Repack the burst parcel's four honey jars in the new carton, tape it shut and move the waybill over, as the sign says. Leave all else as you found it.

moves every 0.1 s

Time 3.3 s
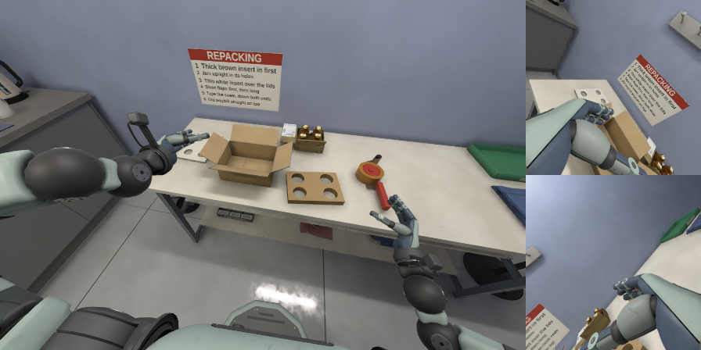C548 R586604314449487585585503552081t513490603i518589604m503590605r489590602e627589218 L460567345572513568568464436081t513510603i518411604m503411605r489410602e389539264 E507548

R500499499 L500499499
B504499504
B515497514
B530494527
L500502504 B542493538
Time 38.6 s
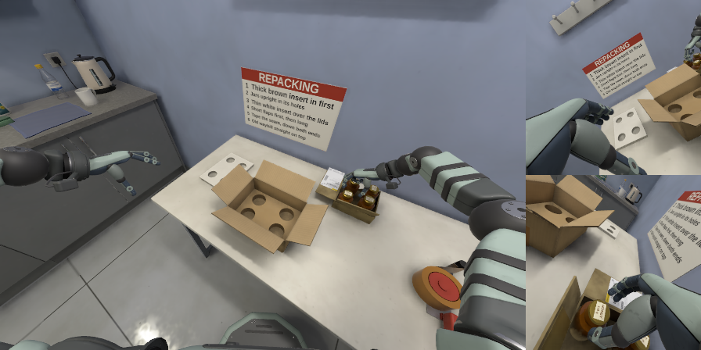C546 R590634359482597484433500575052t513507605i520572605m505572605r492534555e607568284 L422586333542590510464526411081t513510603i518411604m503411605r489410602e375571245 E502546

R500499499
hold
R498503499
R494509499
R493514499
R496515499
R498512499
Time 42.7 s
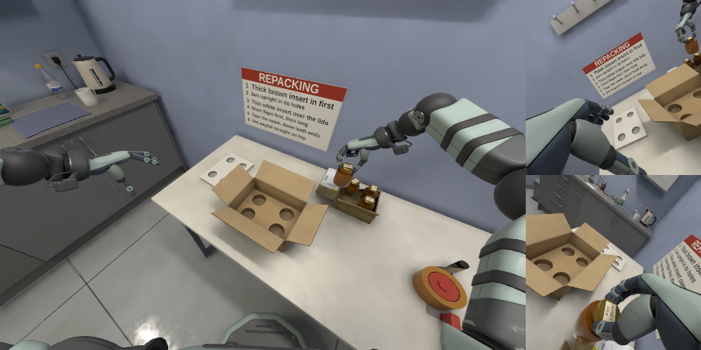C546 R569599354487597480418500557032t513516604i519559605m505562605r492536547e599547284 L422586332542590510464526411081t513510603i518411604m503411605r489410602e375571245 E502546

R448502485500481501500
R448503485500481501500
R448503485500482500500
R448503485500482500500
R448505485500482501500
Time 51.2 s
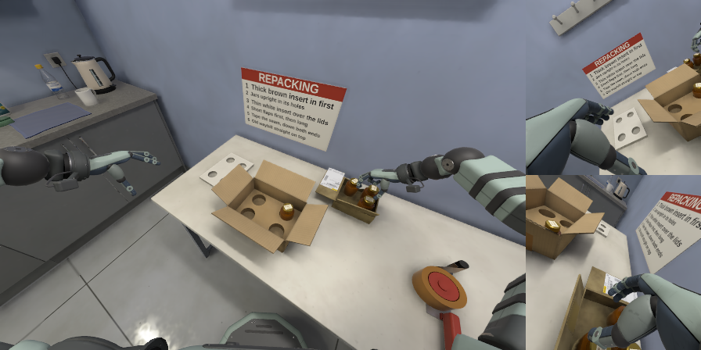C546 R598625350480597487442499582052t513507605i520572605m505572606r492534555e617564271 L422586333542590510464526411081t513510603i518411604m503411605r489410602e375571246 E502546

R540516503499514499500
R524518502500509500500
R510518500
R502511499
hold
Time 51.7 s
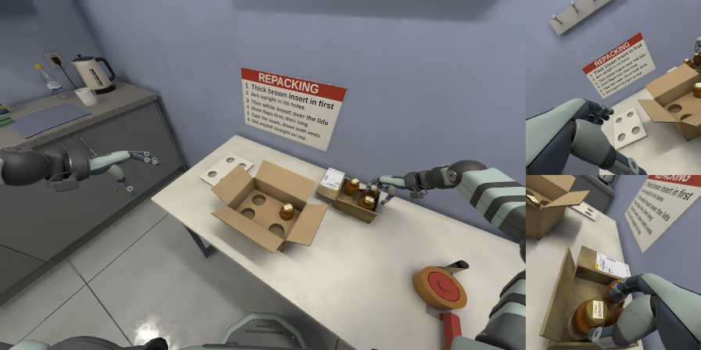C546 R610633351478597489454500589052t513507605i520572605m505572606r492534555e617568271 L422586333542590510464526411081t513510603i518411604m503411605r489410602e375571245 E502546

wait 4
R499500499
hold
hold
R499499499
hold
hold
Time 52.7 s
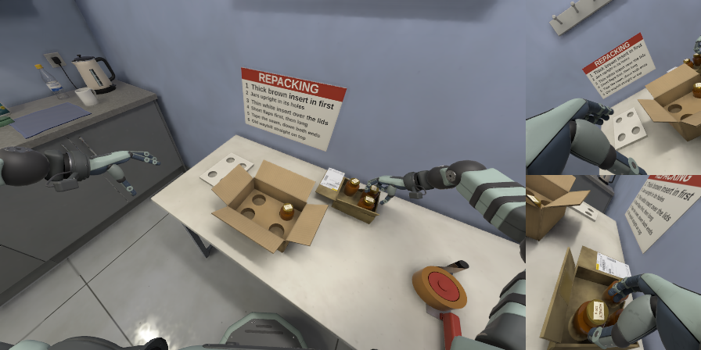C546 R609634352478597489454500589052t513507605i520572605m505572606r492534555e617568271 L422586333542590510464526411081t513510603i518411604m503411605r489410602e375571246 E502546

R495502500
R492505501
R493510500
R497512500
R499513499
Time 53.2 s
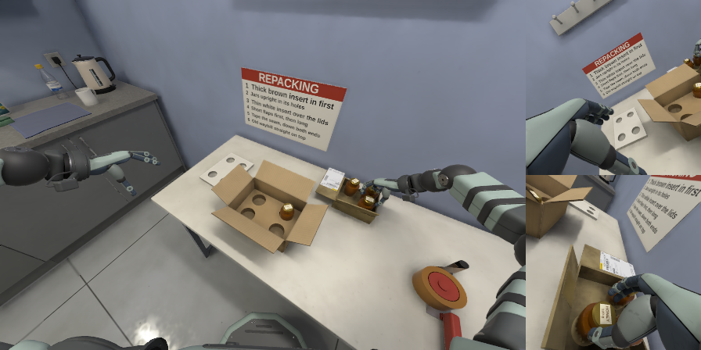C546 R607638352478597489454500589052t513507605i520572605m505572606r492534555e617570272 L422586333542590510464526411081t513510603i518411604m503411605r489410602e375571246 E502546

R500511499
R500507498
hold
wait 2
Rt500504500i500497500m500496500
Rt500505500i500495500m500495500
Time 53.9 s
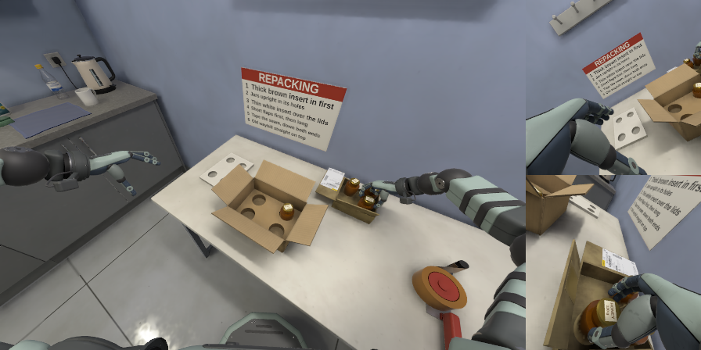C546 R607641352478597489454500589051t513507605i520571605m505571606r492534555e617571272 L422586333542590510464526411081t513510603i518411604m503411605r489410602e375571246 E502546

Rt500505500m500495500
Rt500505500i500495500m500494500
Rt500504500i500495500m500494500
Rt500504500i500495500m500494500
Rt500504500i500495500
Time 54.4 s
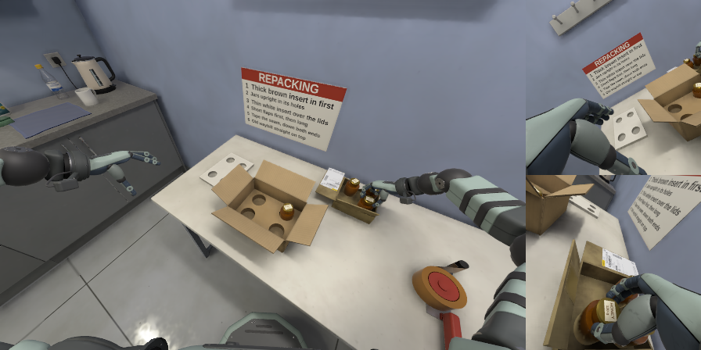C546 R607641352478597489454500589037t513514605i520563605m505563606r492534555e617571272 L422586333542590510464526411081t513510603i518411604m503411605r489410602e375571246 E502546

Rt500499500i500495500m500499499
Ri500495500
Rt500507499i500497499m500495498
Rt501519496i499494498m500490497r500500498
Rt502524495i499492498m500489497
Rt502522495r500500497
Ri499491498m500489497
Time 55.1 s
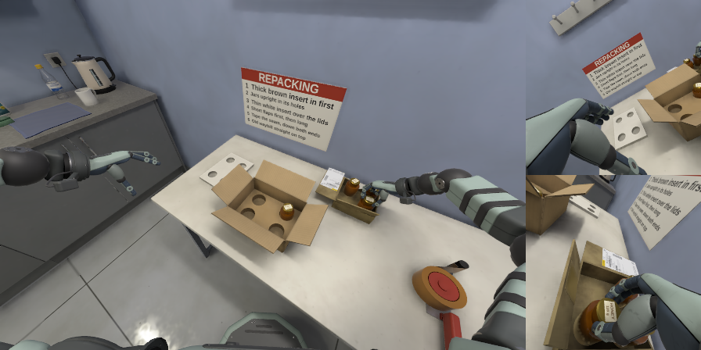C546 R607641352478597489454500589033t513515604i520560605m505562605r492534553e617571272 L422586333542590510464526411081t513510603i518411604m503411605r489410602e375571246 E502546

Rt501522495i499490498m500488497r500500498
Rr500500498
Rt501523494m500488496r500500498
R500495499t502524494m500487496r500500498
R500489499i498490497r500500498
R500481499t502526492i498489497m500486495r500501498
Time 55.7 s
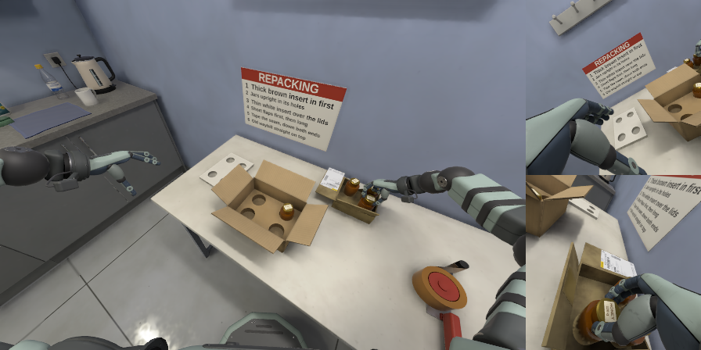C546 R607638352478597489454500589032t513515605i520559605m505561605r492534549e617570271 L422586333542590509464526411081t513510603i518411604m503411605r489410602e375571245 E502546

R500476499t502527492r500501498
R500467499t502528492i499488497m500485495
R499456499t502529491r500501499
R498447499r500501499
R497444499
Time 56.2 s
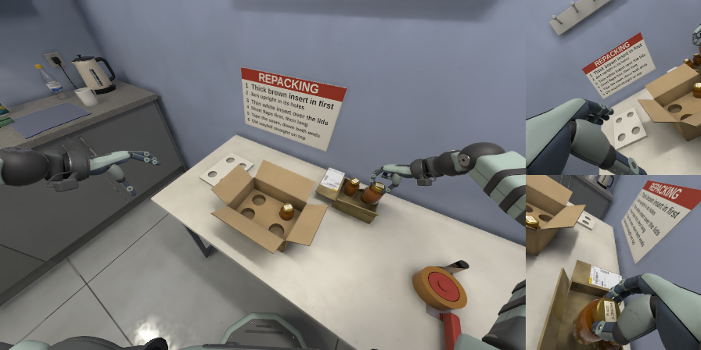C546 R606617352478597490454499589032t513516605i521559605m506561606r492535547e617561270 L422586333542590510464526411081t513510603i518411604m503411605r489410602e375571245 E502546

R490446500500498500500m499484494r500501499e489477507
R479451501500494500500
R466462502500490500500
R454475503500488500500
R447487503499486500500
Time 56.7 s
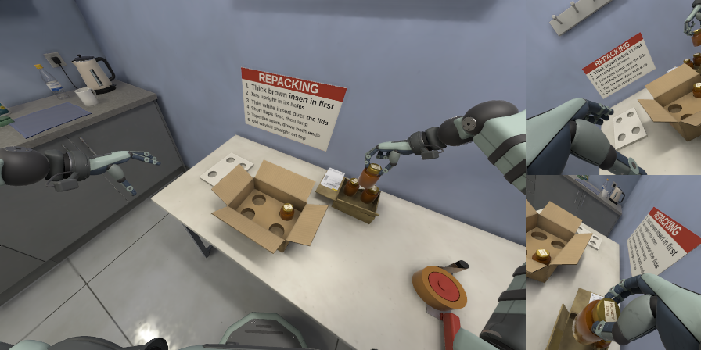C546 R590597353480597486441500581032t513516604i521559605m506561606r492536547e611550274 L422586333542590510464526411081t513510603i518411604m503411605r489410602e375571245 E502546

R445494503500485500500
R445499503500485500500
R445500503500485500500
R445499503500485500500t503528491
R445499502500485501500e473501523
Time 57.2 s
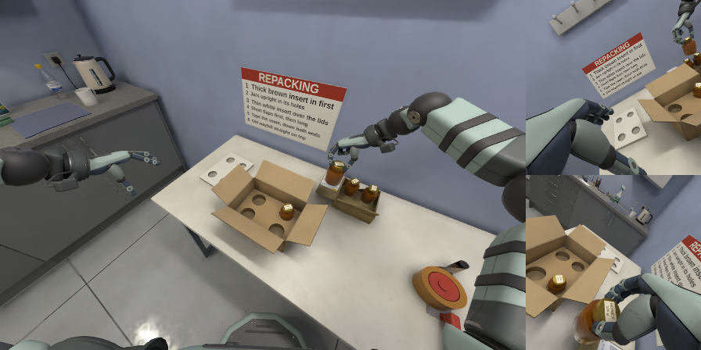C546 R561597355486597481421500561032t513516604i521559605m506561606r492536547e601547283 L422586332542590510464526411081t513510603i518411604m503411605r489410602e375571245 E502546

R445499502500485501500
R446499503500485501500
R446499503501485500500
R446499503501485500500
R446499502500485500500
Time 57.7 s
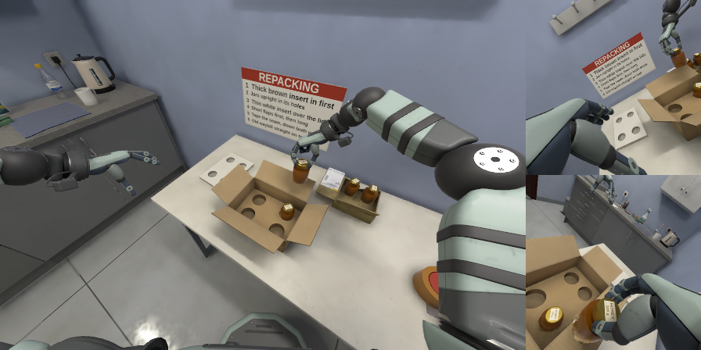C546 R535597357490597478408500540032t513516604i521559605m505561606r492536547e582546294 L422586332542590510464526411081t513510603i518411604m503411605r489410602e376571245 E502546

R446499502500485500500
R446499502500485501500
R446499503501485501500e434514513
R450505502501486500500
R456517501501488500500
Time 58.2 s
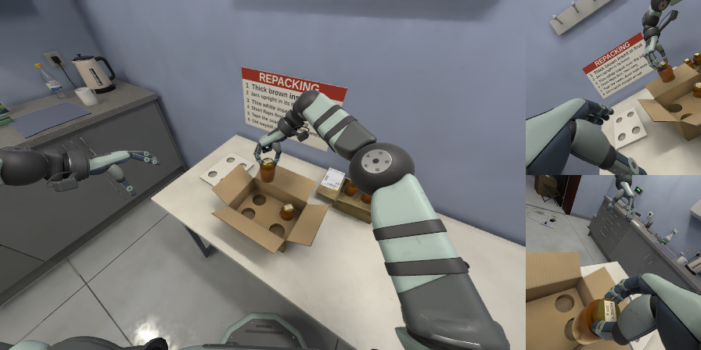C546 R506598360497597476401500513032t513516604i521559605m505561606r492536547e551551301 L422586332542590510464526411081t513510603i518411604m503411605r489410602e376571245 E502546

R470531500500491500500
R488544499
R500550498
R503549498e500527504
R501540498e496526502
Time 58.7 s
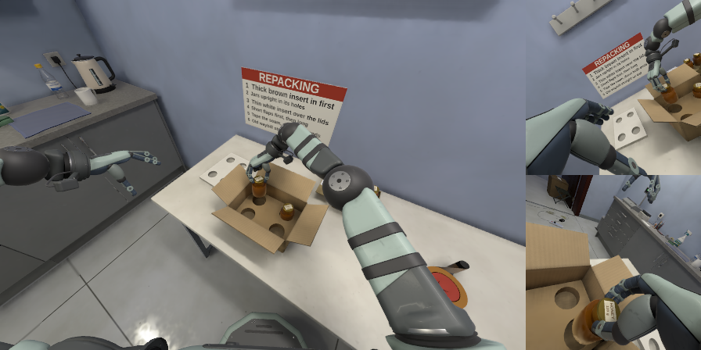C546 R498623360498597476400500505032t513516604i521559605m505561606r492536547e543566304 L422586332542590510463526411081t513510603i518411604m503411605r489410602e375571245 E502546

R500529497e496520501
R501516497
hold
R502500498
hold
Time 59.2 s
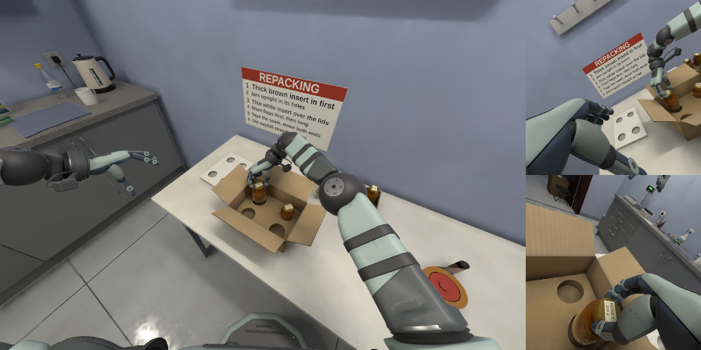C546 R498629360498597476400500505032t513516604i521559605m505561606r492536547e543571304 L422586332542590510464526411081t513510603i518411604m503411605r489410602e376571245 E502546

hold
R501499497501500500500
R501501496
R502502496502500501500
R502503496
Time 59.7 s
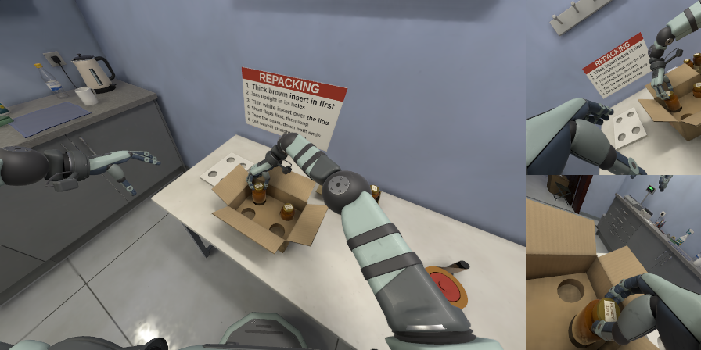C546 R498630360498598478400499505032t513516604i521559605m505561606r492536547e545570304 L422586332542590510464526411081t513510603i518411604m503411605r489410602e376571245 E502546

R502502497502500501500
R501503497502500501500
R501503497502500501500
R502504497
R502504497
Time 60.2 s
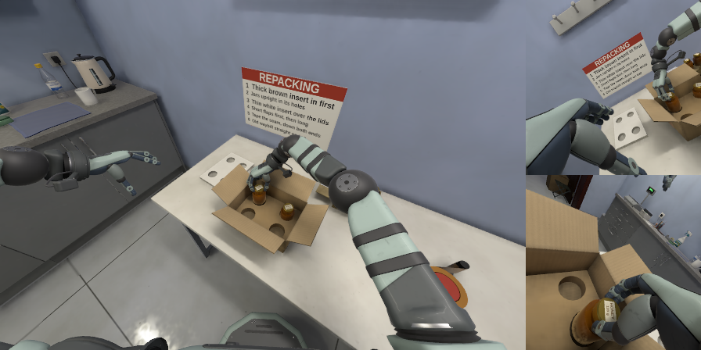C546 R498633360497598480400498505032t513516604i521559605m505561606r492536547e548570305 L422586332542590510464526411081t513510603i518411604m503411605r489410602e376571245 E502546

R501505497
R501504498
R501504498t504528491i498487496
R501504498
R501504497
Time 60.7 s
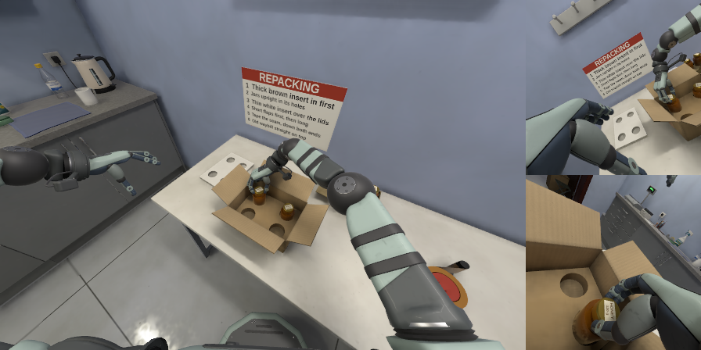C546 R498636360497598480400498505032t515516605i521559605m505561605r492536547e548572305 L422586332542590510464526411081t513510603i518411604m503411605r489410602e376571245 E502546

R501504497
R501504498
R501505498
R501504498t501528492
R501504498
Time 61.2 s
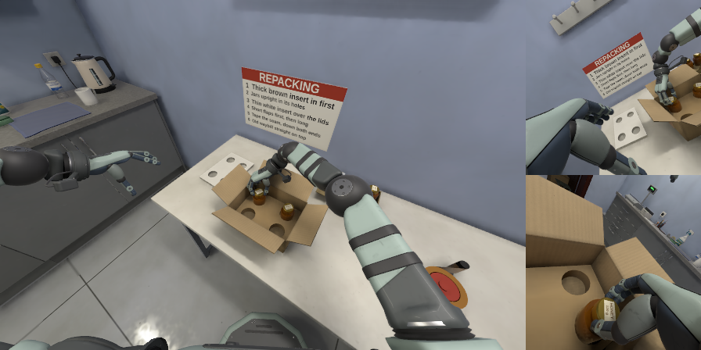C546 R498639360497598480400498505032t515516605i521559605m505561605r492536547e547574305 L422586332542590510464526411081t513510603i518411604m503411605r489410602e376571245 E502546

R501504498
R502504498
R502504497t500529491
R501498498
R502498498
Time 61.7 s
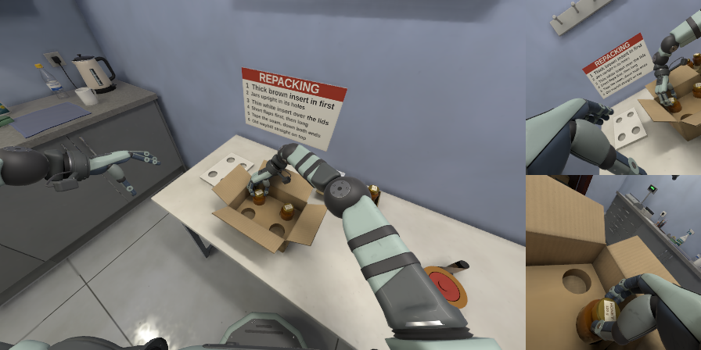C546 R498640360497598480400498505032t514516605i521559605m505561605r492536547e547575305 L422586332542590510464526411081t513510603i518411604m503411605r489410602e376571245 E502546

hold
R501499498
hold
hold
Rt501526493i498489498m499486495
Rt500512498i499495499m500493498
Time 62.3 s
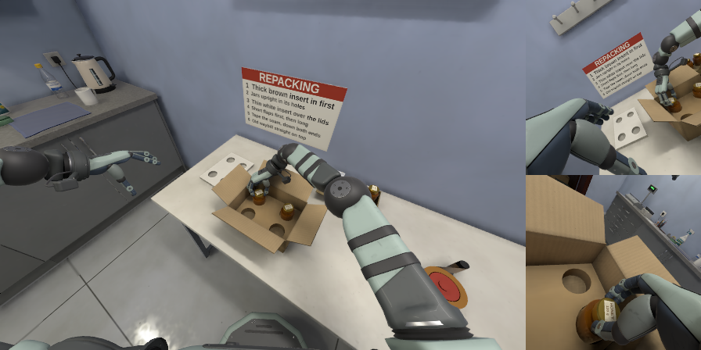C546 R498640360497598480400498505032t514516605i520559605m505561605r492536547e547575305 L422586332542590510464526411081t513510603i518411604m503411605r489410602e376571245 E502546

Rt500499500i501500500m501500500
Ri500501500m501500500
Rm500501500
Rt500500499i500501500
Rt500499500i500502500m500502500
Rt500495500i500506500m500506500r500499501
Rt499494500i499507500m500507500r500499504
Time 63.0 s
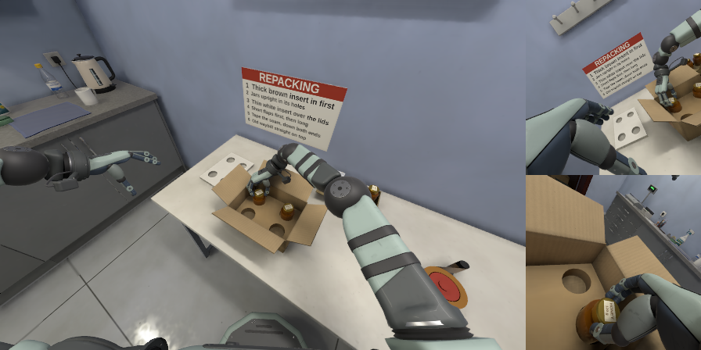C546 R498640360497598480400498505040t514512604i521563605m506565606r492536547e547575305 L422586332542590510464526411081t513510603i518411604m503411605r489410602e376571245 E502546

Rt499497500m500504500r500499505
Rt499500500r500500505
Rr500499504
Rr500499504
hold
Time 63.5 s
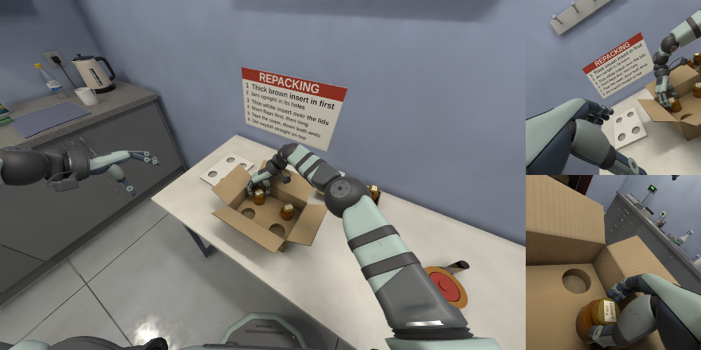C546 R498640360497598480400498505047t513509605i520568605m506569606r492534554e547575305 L422586332542590510464526411081t513510603i518411604m503411605r489410602e376571245 E502546

hold
hold
hold
R503499497
R503499496
hold
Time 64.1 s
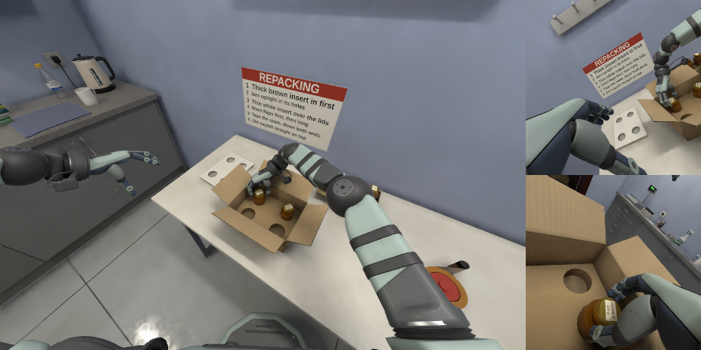C546 R499640359497598480400498505047t513509605i520568605m506569606r492534555e548574305 L422586332542590510464526411081t513510603i518411604m503411605r489410602e376571245 E502546

hold
hold
R501489498t500498500i500503500m500502500
R501477498m500503500
R501463498
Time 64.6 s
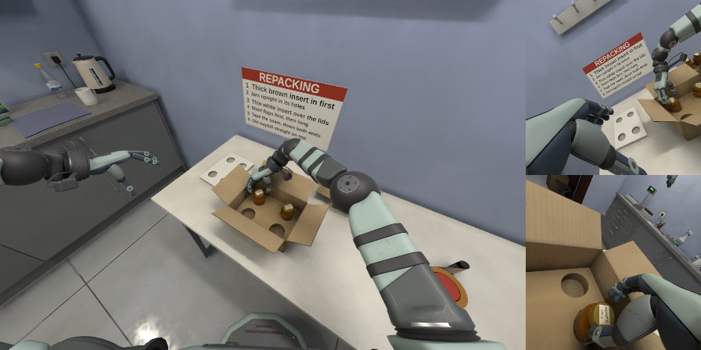C546 R499635359497598480400498505050t513508605i520570605m506570606r492534555e549571305 L422586332542590509464526411081t513510603i518411604m503411605r489410602e376571245 E502546

R502454498500501500500
R505448499500503500500
R510449499500505501500
R523463501499510501500
R534479503499515501500
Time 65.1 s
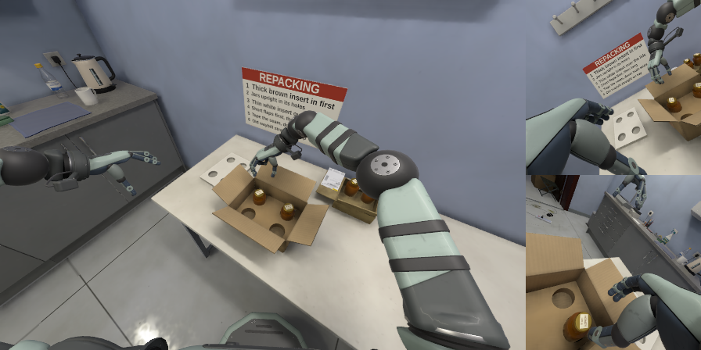C546 R505611360494598480401497516051t513508605i520571605m506572606r492534555e557556303 L422586332542590510464526411081t513510603i518411604m503411605r489410602e376571245 E502546

R539493504498518502500e539498496
R540500505498519502500e539504495
R540503504499518501500e539506493
R539502504499518501500
R538502504499519502500
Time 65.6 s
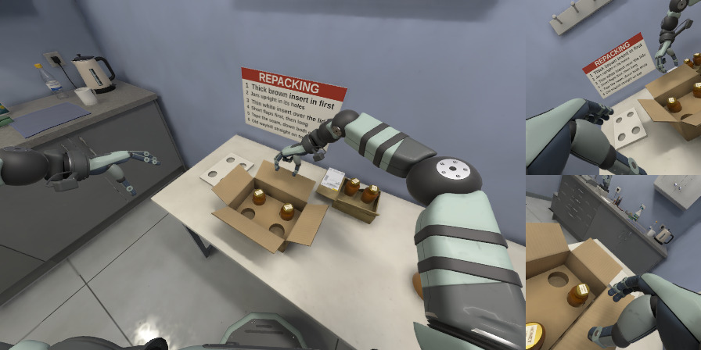C546 R525611363485597482413496549051t513508605i520571605m506572606r492534555e579556299 L422586332542590510464526411081t513510603i518411604m503411605r489410602e376571245 E502546

R539503504499519502500
R539503504499518501500
R539503504499518501500
R538502504499519502500
R539502504498519502500
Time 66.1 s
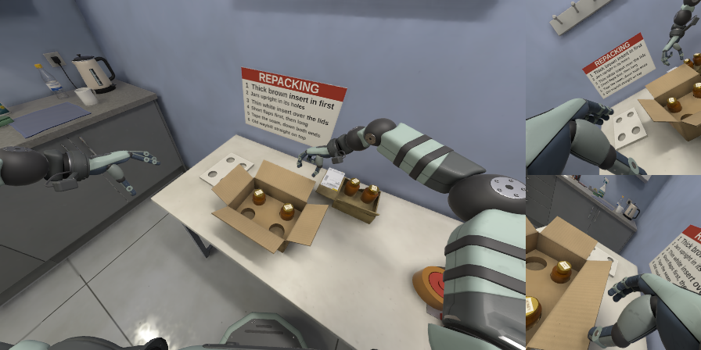C546 R543612366477596486432495573051t513508605i520571605m506572606r492534555e596559291 L422586332542590510464526411081t513510603i518411604m503411605r489410602e376571245 E502546

R539502504498518502500
R539503504499518501500e518509488
R538503504499518501500
R538503504499519501500
R538502504499519501500
